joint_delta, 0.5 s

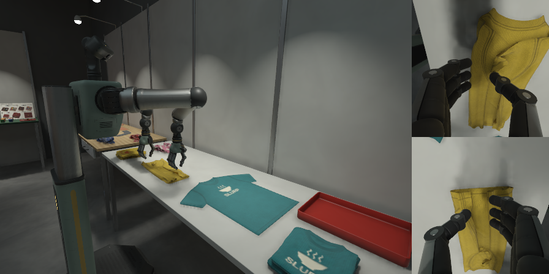R joints 96 40 -115 121 -69 -6 -12, 421 -185 96, 0 0 -100, -100 1 0, 30, tips 0 -25 145, 23 23 147, 0 23 146, -23 23 146. L joints 93 30 -112 127 -72 -10 4, 368 118 95, 0 0 -100, 100 -1 0, 30, tips 0 25 145, 23 -23 147, 0 -23 147, -23 -23 147. Torso joints 779. Base. Camera -230 -1149 533, 66 72 -22, 74 -67 1

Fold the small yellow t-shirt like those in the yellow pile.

R500498500499500500501501t500500500i500500500m500500500 L500501500501501499499501t500500500i500500500m500500500r500500500 B489547408
